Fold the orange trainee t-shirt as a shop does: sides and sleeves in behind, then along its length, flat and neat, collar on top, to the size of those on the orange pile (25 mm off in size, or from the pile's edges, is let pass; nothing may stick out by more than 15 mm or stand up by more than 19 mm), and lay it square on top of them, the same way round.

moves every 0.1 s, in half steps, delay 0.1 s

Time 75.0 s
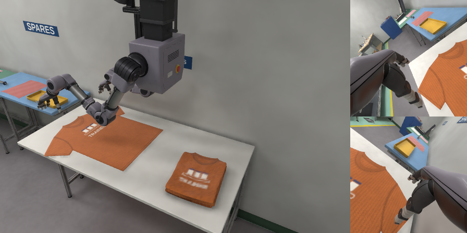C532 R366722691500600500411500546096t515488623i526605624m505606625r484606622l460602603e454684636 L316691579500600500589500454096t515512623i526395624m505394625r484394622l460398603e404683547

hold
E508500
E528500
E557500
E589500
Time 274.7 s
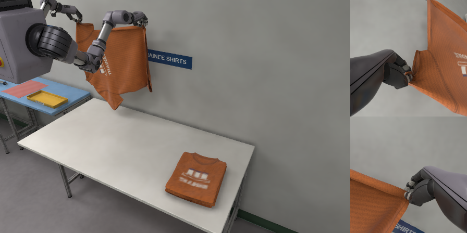C532 R445585661529577557535436568000t516545622i522560625m505559625r489554621l470555609e389611562 L327594719524585546408535484000t516451620i521442626m505441626r489448621l471447609e288592622

hold
hold
hold
hold
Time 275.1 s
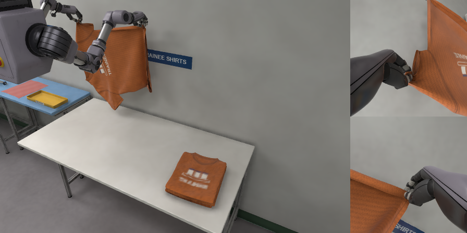C532 R445585661529577557535436568000t516545622i522560625m505559625r489554621l470555609e389611562 L327594719524585546408535484000t516451620i521442626m505441626r489448621l471447609e288592622

hold
hold
hold
hold
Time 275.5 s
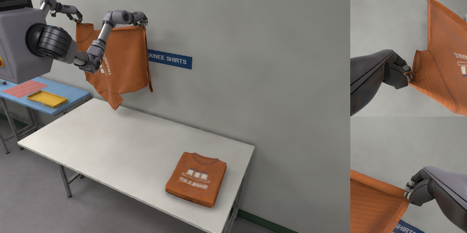C532 R445585661529577557535436568000t516545622i522560625m505559625r489554621l470555609e389611562 L327594719524585546408535484000t516451620i521442626m505441626r489448621l471447609e288592622

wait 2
R507514497500498500500 L504502489498498501500
R516530493500496500500 L510506478496498502500
R521538488 L513510470496498502500
R521540488498496501500 L515510469496498502500
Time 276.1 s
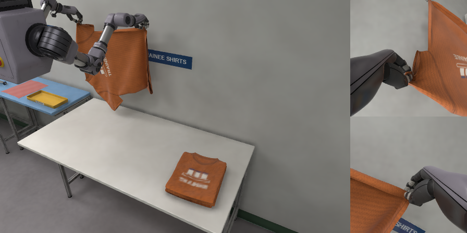C532 R448590660528577558534436569000t516545622i522560625m505559625r489554621l470555609e391614560 L329595715523586545408534482000t516451620i521442626m505441626r489448621l471447609e288596620

R523546488496496502500 L515512465495498502500
R525550487496496502500 L516514462495498502500
R525552487496496502500 L515516460495498502500
R526552484496494502500 L516518458495500502500
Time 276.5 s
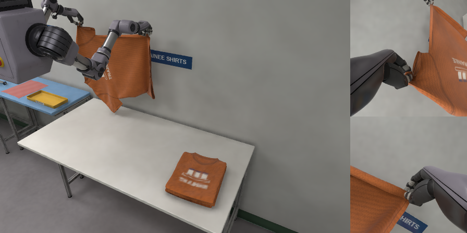C532 R453601657525579556532438572000t516545622i522560625m505559625r489554621l470555609e395620555 L332598707520588543407531479000t516451620i521442626m505441626r489448621l471447609e288604616

R526554484496494502500 L514520457493500503500
R526558484496496502500 L513524455493498503500
R522558486495496502500 L508526453493498503500
R519558485494496501500 L505526452493498503500
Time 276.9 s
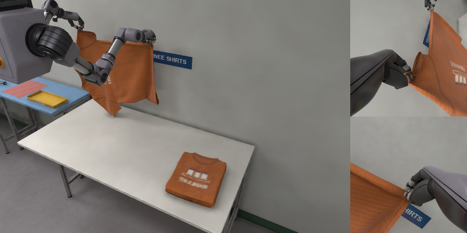C532 R458613654522581555530441575000t516545622i522560625m505559625r489554621l470555609e400625550 L334603697518590539407528477000t516451620i521442626m505441626r489448621l471447609e287613612

R516558486495496502500 L500528452491498504500
R513558485495498502500 L497532453489498505500
R506558480493498503500 L492536453489498505500
R501558473491498504500 L490540452489498505500
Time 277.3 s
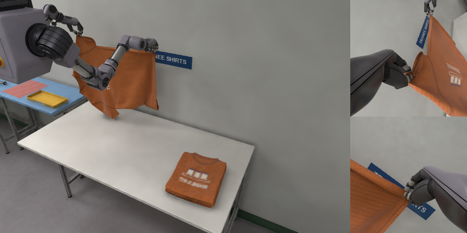C532 R460626650519584551530445578000t516545622i522560625m505559625r489554621l470555609e402629545 L334610686514593533407524473000t516451620i521442626m505441626r489448621l471447609e285620606

R497556464490498502500 L487544451489498505500
R492556458490498502500 L484548450488498503500
R487554451491498504500 L484552448486496504500
R483554446489498505500 L483554446485496506500
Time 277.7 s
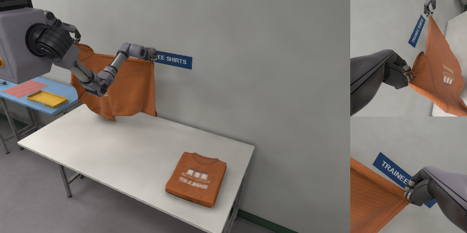C532 R459638641517587546530451582000t516546622i522559625m505559625r489554621l470555609e400635537 L330620675511596525407518469000t516451620i521442626m505441626r489448621l471447609e278628599

R479554439486498504500 L482558445485498506500
R477552438488498503500 L480560445486498504500
R475552434488498503500 L480560445486496504500
R475556430486498504500 L479562444485496506500
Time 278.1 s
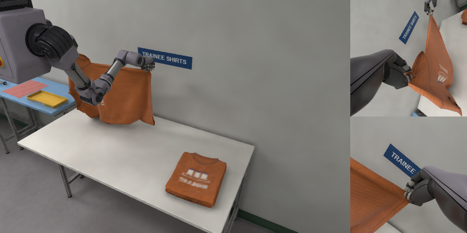C532 R453650627514592538530460587000t516546622i522559625m505559625r489554621l470555609e396642527 L326633662507599515407512465000t516451620i521442626m505441626r489448621l471447609e270634589

R475554430487498506500 L480564445485496506500
R474554433487500506500 L479564444485496505500
R475554434486500504500 L481562443486498504500
R477556438486500504500 L482560445487498506500
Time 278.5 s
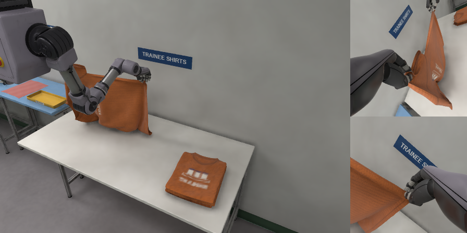C532 R448662612510595529530469590000t516546622i522559625m505559625r489554621l470555609e390648515 L321647649502600505408504462000t516451620i521442626m505441626r489448621l471447609e263639578

R482556440486500504500 L483558446487498506500
R484556444487500506500 L483556446486498504500
R484554448489500505500 L484554448487498506500
R484554448488500503500 L485556447487498506500
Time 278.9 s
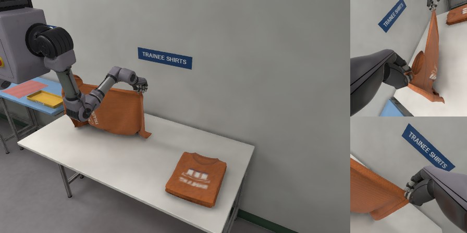C532 R444675599507598520531479593000t516546621i522559625m505559625r489554621l470555609e387650504 L318660637498600496408497460000t516451620i521442626m505441626r489448621l471447609e258642568

R485554447488500503500 L485556447489496505500
R486554449488500503500 L484554448489496505500
R487550451488500503500 L485550452489498505500
R485550452489500505500 L486550454489498505500
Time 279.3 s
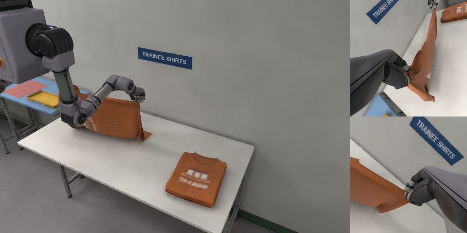C532 R440686588505599512532487594000t515546621i522559625m505559625r489554621l470555609e384651495 L314671626495599487409490459000t516451620i521442626m505441626r489448621l471447609e256644557

R486550454489500505500 L486548454489496505500
R487548456488500503500 L487548456489496505500
R488544457490500502500 L488546457491498504500
R488544459490500502500 L488544457491498504500
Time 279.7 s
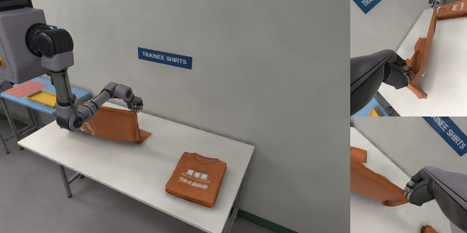C532 R437697577502600504532496595000t515546621i522559625m505559625r489554621l470555609e382652488 L311682616492598480411484458000t516451620i521442626m505441626r489448621l471447609e255645547

R489542461491500504500 L488540459491498504500
R490540463491500504500 L488540464493498503500
R491538465492500501500 L489538465493496503500
R490536467492500501500 L490536467494496505500
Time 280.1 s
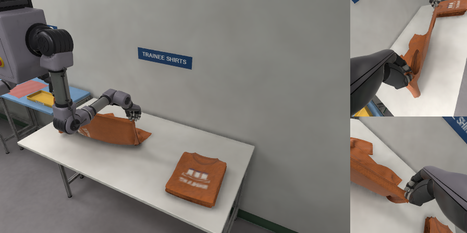C532 R435706569500600497532503595000t515546621i522559625m505559625r489554621l470555609e381651482 L308691607490596473412479457000t516451620i521442626m505441626r489448621l471447609e255646539

R491532469493500503500 L491532471494498505500
R492528473493500503500 L492530473493498503500
R494526476494500501500 L493526475495498502500
R495524478494500501500 L493522479496500502500
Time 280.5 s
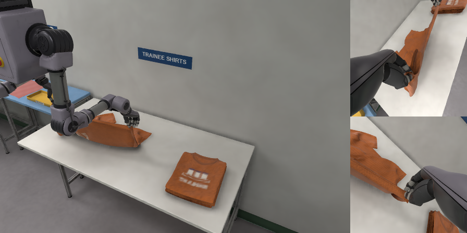C532 R433712563498600492532508594000t515546621i522559625m505559625r489554621l470555609e380651479 L307697601488594469414475456000t516451620i521442626m505442626r489448621l471447609e257646534

R496514486 L496512486498500501500
L498504496
L500500500
hold
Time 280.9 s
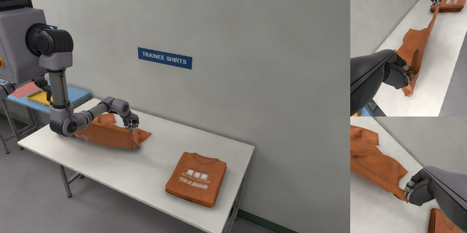C532 R432714561497600490532510594000t515546621i522559625m505559625r489554621l470555609e380651479 L306699599488594468414474456000t516451620i521442626m505442626r489448621l471447609e257646533

hold
hold
R500504500 L500504500
R500518500e502518499 L500518500e503518501
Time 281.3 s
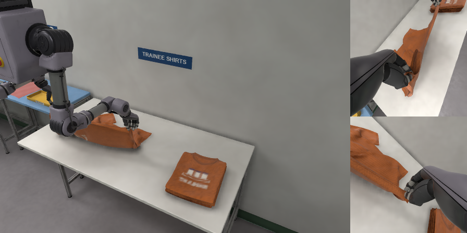C532 R432714561497600490532510594000t515546621i522559625m505559625r489554621l470555609e380651479 L306699599488594468414474456000t516451620i521442626m505442626r489448621l471447609e257646533

R500534500e502536499 L500534500e501536502
R502546499e502544499 L500546500e501546502
R502550499e502542499 L498548501e503544501
R500546500e502542499 L500546500e503542501
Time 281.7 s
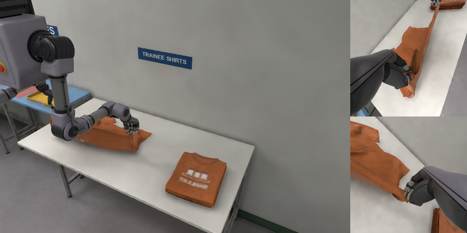C532 R432724561497600490532510594000t515546621i522559625m505559625r489554621l470555609e380659479 L306709599488594468414474456000t516451620i521442626m505442626r489448621l471447609e257655532

R500544500e500542500 L500544500e503544501
R500542500e500542500 L500542500e501542502
R500540500e502542499 L500540500e501542502
R500532500e499542498 L500532500e497540503
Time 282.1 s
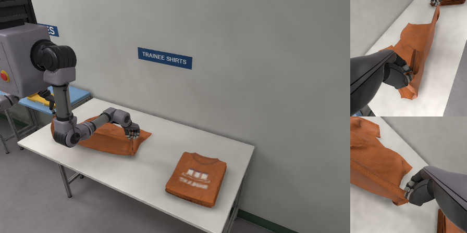C532 R432733561497600490532510594000t515546621i522559625m505559625r489554621l470555609e380668479 L306718599488594468414474457000t516451620i521442626m505442626r489448621l471447609e258664532

R500518500e499530498 L500518500e495530504
L498504501
hold
L500500500498500501500
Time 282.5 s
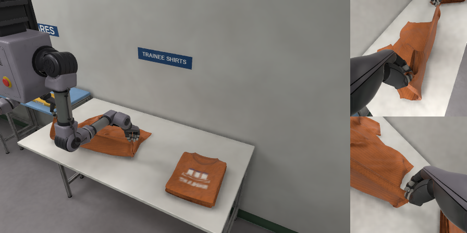C532 R432735561497600490532510594000t515546621i522559625m505559625r489554621l470555609e380672478 L306720599488594468414474456000t516451620i521442626m505442626r489448621l471447609e257667533

hold
hold
B498500500
B489500500
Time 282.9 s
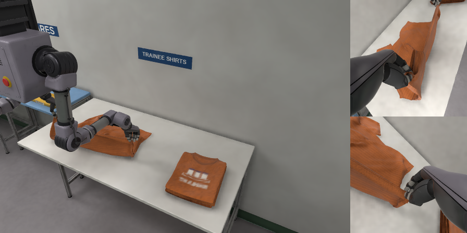C532 R432735561497600491532510594000t515546621i522559625m505559625r489554621l470555609e380672478 L306720599488594467414474457000t516451620i521442626m505442626r489448621l471447609e257667533

B474500500
B459500500
B448500500
B445500500
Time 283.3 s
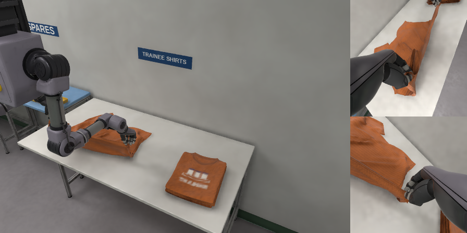C532 R425735547497599490532510594000t515546621i522559625m505559625r489554621l470555609e373672464 L299720585488594467414473457000t516451620i521442626m505442626r489448621l471447609e250668519

B448500500
B457500500
B469500500
B486500500
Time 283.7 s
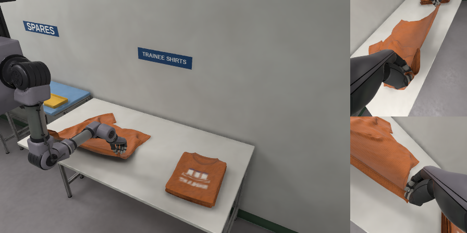C532 R416736529497599490532510594000t515546621i522559625m505559625r489554621l470555609e364672447 L290720567488594467414473457000t516451620i521442626m505442626r489448621l471447609e241667502

hold
hold
hold
hold
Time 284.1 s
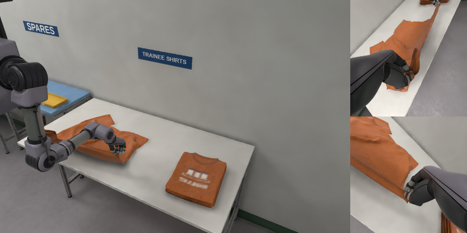C532 R416735529497600491532510594000t515546621i522559625m505559625r489554621l470555609e364672447 L290720567488594467414474457000t516451620i521442626m505442626r489448621l471447609e241667501

hold
hold
hold
hold
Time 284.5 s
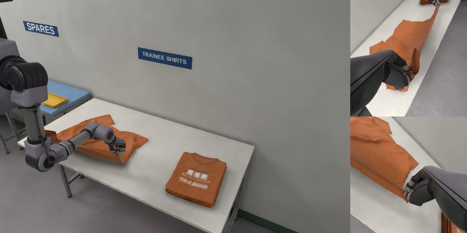C532 R416735529497600490532510594000t515546621i522559625m505559625r489554621l470555609e364672447 L290720567488594467414474457000t516451620i521442626m505442626r489448621l471447609e241668501

hold
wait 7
R500508491 L499506494
R498518481499502503500 L499514487499500503500
R497526473497504503500 L500522480
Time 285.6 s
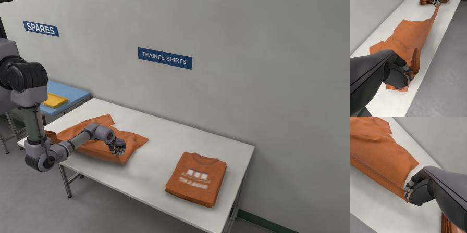C532 R416737527497599490532510594000t515546621i522559625m505559625r489554621l470555609e364672445 L290722566487594467414473457000t516451620i521442626m505442626r489448621l471447609e242668500

R499528472496506502500 L502524479499502503500
R497534469 L501530478497502503500
R498536466497506499500 L501534478
R498538466496506502500 L503536477496500502500
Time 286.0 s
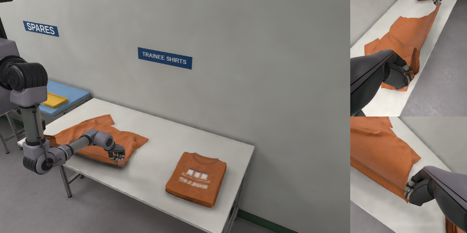C532 R415744521496599488536513593000t515546621i522559625m505559625r489554621l470555609e364672441 L290728561485593466414471458000t516451620i521442626m505442626r489448621l471447609e245668495

R498540466496506502500 L503540477497500503500
R500540470496506502500 L505544476
R499540472496506502500 L505544476499500503500
R499540472496506502500 L504544479
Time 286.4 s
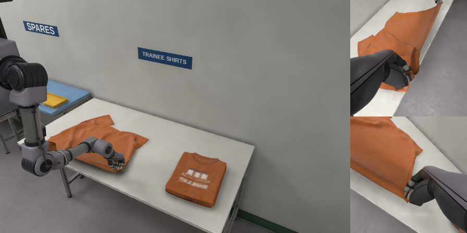C532 R415753514493599486540516590000t515546621i522559625m505559625r489554621l470555609e364671439 L291737556483592464415468458000t516451620i521442626m505442626r489448621l471447609e250669491

R499536474496506500500 L507544482499500503500
R499534478496506500500 L505544482
R499532483496506502500 L506540484501502502500
R500526485 L505534487
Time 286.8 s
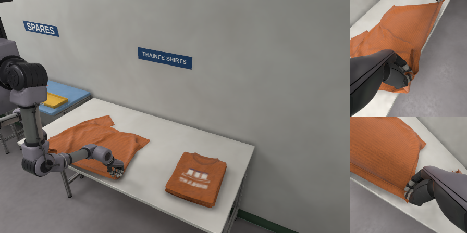C532 R414761509492598483544519588000t515546621i522559625m505559625r489554621l470555609e365671439 L292747552482591464415467459000t516451620i521442626m505442626r489448621l471447609e255670490

R501520488498502501500i499484494 L507528490501500502500t503482491
R499512494498502501500t502514494i499488496m500494498r500501500l500502500 L503516497t502489495i499513495m500506497r500498500l500498500
Rt500499500i500495499m500498499r500505500l499505500 Lt500504501i500504498m500502498r499494500l499494500
Rt500489503i500501500m500501500r499507500l499506500 Lt499514504i500498500m500499500r499492500l499495500
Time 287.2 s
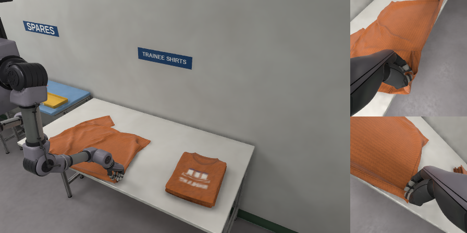C532 R414763507491598482545520587000t515545622i522559625m505559625r489555621l470556609e365671439 L292750551481591464415466459000t516452620i521442626m505441626r489446621l470445609e257670489

Rt500488503m500502500l499505500 Lt499516505i500498500m500498500l499494500
Rt500488502i500502500 Lt499516504i500497500m500498500l499496500
Rt500495500 Lt500508501
Rt500499500 Lt500501500i500499500
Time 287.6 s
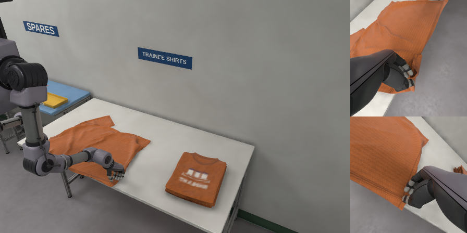C532 R414763507491598482545520587014t515532624i522560625m505561625r488561621l469561609e365671439 L292750551481591464415466459015t515469625i522439625m505439625r488440621l469439609e257670489

Rt499500500i500502500m500501500r500502500l500502500 Lr500499500l500499500
Rt500498500i500503500m500503500r500503500l499503500 Lt500501500i500498500m500497500r500497500l499497500
Li500498500r500497500
Li500498500m500498500
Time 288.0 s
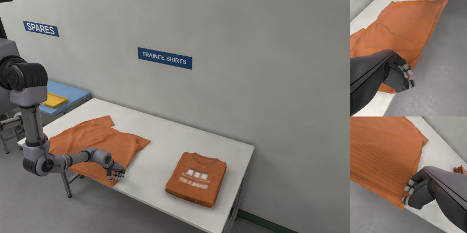C532 R414763507491598482545520587017t515531624i522563625m505563625r488563621l468564609e365671439 L292750551481591464415466459017t515469625i522438625m505437625r488437621l468436609e257670489

Lr500499500
hold
Rt500498500i500502500m500502500r500502500l500502500 Li500499500m500499500r500499500l500499500
Rt500497500i500503500m500503500r500503500l499503500 Lt500503500i500497500m500497500r500497500l499497500
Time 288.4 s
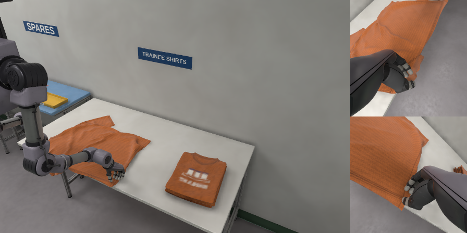C532 R414763507491598482545520587019t515530624i522563625m505564626r488564622l468565609e365671439 L292750551481591464415466459018t515470625i522437625m505436625r488436621l468435609e257670489

hold
hold
Lr500499500
hold
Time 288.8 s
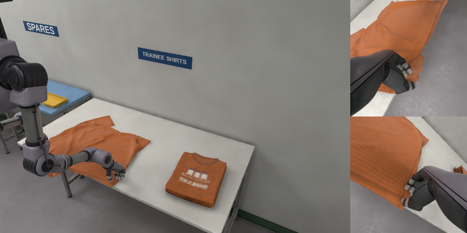C532 R414763507491598482545520587024t515527624i522566625m505566626r487566622l468567609e365671439 L292750551481591464415466459024t515473625i522434625m505434625r488434622l468433609e257670489

Rt500499500i500502500m500501500r500502500l500501500 Li500499500r500499500
Rt500497500i500503500m500503500r500503500l499503500 Lt500503500i500497500m500497500r500497500l499497500
hold
hold
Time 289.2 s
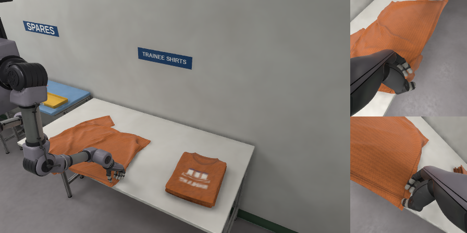C532 R414763507491598482545520587029t515525624i522568625m505569626r487569622l467570609e365671439 L292750551481591464415466459028t515475625i522432625m505432625r487431622l467430609e257670489

hold
hold
hold
hold
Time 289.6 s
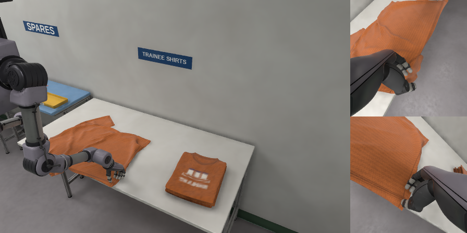C532 R414763507491598482545520587030t515524624i522569625m505569626r487569622l467570609e365671439 L292750551481591464415466459030t515476625i522431625m505431626r487431622l467430609e257670489

R501484502t500498500i500502500m500502500r500502500l500502500 L500482500500498500500t500501500i500499500m500499500r500499500l500499500
R501466502502500499500m500501500l500501500 L498464501503494501500
R502458499t500495500i500505500m500504500r500505500l499504500 L496452502503492501500t500504500i500496500m500496500r500496500l499496500
R502456499502500499500t500499500i500501500m500501500r500501500l500501500 L496450502503492501500t500501500i500499500m500499500r500499500l500499500
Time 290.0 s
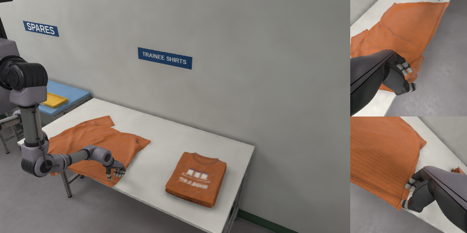C532 R414758507491598483545519587034t515522624i523571625m505571626r487572622l467572609e364671437 L292744551482592464417466455032t515477625i523430626m505429626r487429622l467428609e256669486

R502454504t500496500i500504500m500504500r500504500l499504500 L495454509507490501500t500503500i500497500m500497500r500497500l499497500
R500456504502500499500t500499500i500501500m500501500r500501500l500501500 L494462511508488503500t500501500i500499500m500500499r500499500l500500501
R502460510504500498500t500495500i500505500m500505500r500505500l499505500 L494470520508486503500t500504500i500496500m500496500r500496500l499497500
R505462522504500498500t500499500i500501500m500501500r500501500l500501500 L497478532510484502500t500501500i500499500m500499500r500499500l500501500
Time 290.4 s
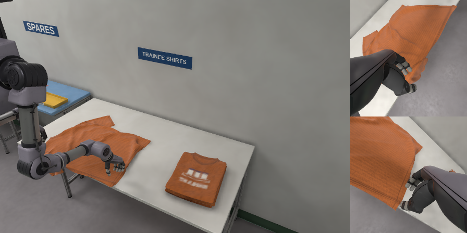C532 R415748509492599485545517588040t515519624i523575625m505574626r487575622l466575609e363670433 L291735554484593468422468446037t515479625i523427626m505427625r487426622l466426610e254668484

R507466536504500498500t500496500i500504500m500504500r500504500l499504500 L500482550513482501500t500504500i500497500m500496500r500497500l499497500
R508468547505500498500t500499500i500501500m500501500r500501500l500501500 L504482564513480501500t500501500i500499500m500499500r500499500l500499500
R509468555505500498500t500495500i500504500m500504499r500504500l499504500 L507484576515480500500t500504500i500496500m500496500r500496500l499496500
R510474557505500498500t500499500i500501500m500501499r500501500l500501500 L508488577514480498500t500501500i500499500m500499500r500499500l500499500
